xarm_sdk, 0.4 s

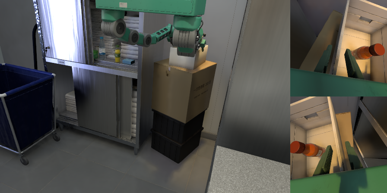R 833 -112 307, 69 -3 -72, -4 -100 0, 38. L 841 130 309, 69 -3 -72, -4 -100 0, 38. Base. Camera -1110 -613 729, 80 43 -43, 49 -87 4
right.set_servo_cartesian([833.3, -111.8, 306.7, -179.6, -43.6, -2.6])
right.set_gripper_position(312)
left.set_servo_cartesian([841.4, 129.7, 309.5, -179.9, -43.9, -2.5])
left.set_gripper_position(312)
base.move(0.0, 0.0, 0.0)

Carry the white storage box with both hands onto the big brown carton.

right.set_servo_cartesian([779.7, -108.8, 359.0, -179.7, -43.5, -2.6])
left.set_servo_cartesian([787.2, 132.7, 361.3, -179.9, -43.8, -2.6])
